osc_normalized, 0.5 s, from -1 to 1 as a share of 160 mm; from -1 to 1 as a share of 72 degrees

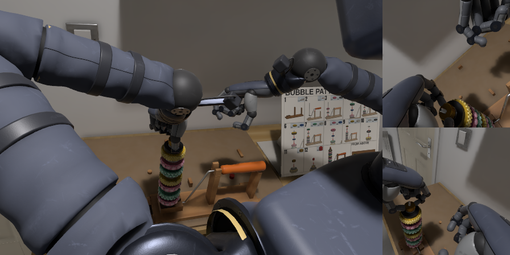R 443 -40 286, -22 39 -89, 87 50 0, 18, tips 17 23 107, 17 70 108, 6 43 74, -10 41 65, -21 39 60. L 443 93 248, 0 1 -100, -99 16 0, 10, tips 18 -29 107, 18 -64 107, 6 -44 66, -10 -41 58, -21 -40 53. Base. Camera -45 266 670, 74 -33 -58, -33 -94 11

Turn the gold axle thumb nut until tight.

[0.000, 0.000, 0.000, 0.000, 0.000, 0.000, 0.61, 0.000, 0.000, 0.000, 0.000, 0.000, 0.000, 0.000, 0.000, 0.000, 0.000, 0.000, 0.000, 0.000, 0.000, 0.000, 0.002, -0.007, 0.000, -0.005, 0.003, -0.578, 1.00, 0.000, 0.000, 0.000, 0.000, 0.000, 0.000, 0.000, -0.007, -0.014, -0.003, -0.005, -0.007, -0.001, -0.003, -0.007, 0.000, 0.000, 0.000]
